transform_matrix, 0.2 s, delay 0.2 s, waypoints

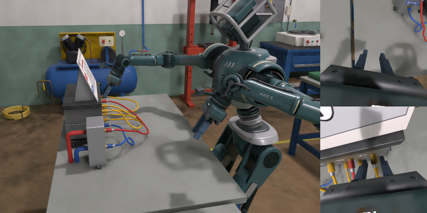R 632 -354 999, 50 0 -86, -1 -100 -1, 36. L 363 336 1070, 50 -13 -86, -24 -97 0, 36. Base. Camera 703 1190 1517, -22 -91 -36, -97 24 1
right matrix: 0.864 -0.006 0.503 0.632 -0.010 -1.000 0.004 -0.354 0.503 -0.009 -0.864 0.999; gripper: 0.036
left matrix: 0.832 -0.244 0.498 0.363 -0.207 -0.970 -0.128 0.336 0.514 0.003 -0.858 1.070; gripper: 0.036
base: 0.000 0.000 0.000

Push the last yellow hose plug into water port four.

right matrix: 0.867 -0.015 0.499 0.609 -0.017 -1.000 0.001 -0.353 0.499 -0.009 -0.867 1.024
left matrix: 0.832 -0.243 0.498 0.362 -0.207 -0.970 -0.128 0.336 0.514 0.003 -0.858 1.070
base: 0.000 0.000 0.001
